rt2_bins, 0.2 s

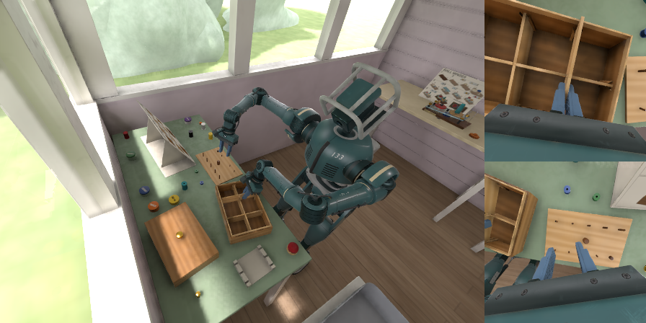R 412 -371 154, 20 8 -98, 38 -92 0, 40. L 424 -127 62, 37 -9 -93, -22 -98 1, 4. Base. Camera 827 399 949, -41 -59 -70, -86 51 8

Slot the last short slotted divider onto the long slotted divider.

0 128 128 128 128 128 128 162 128 128 127 128 128 128 255 128 128 128
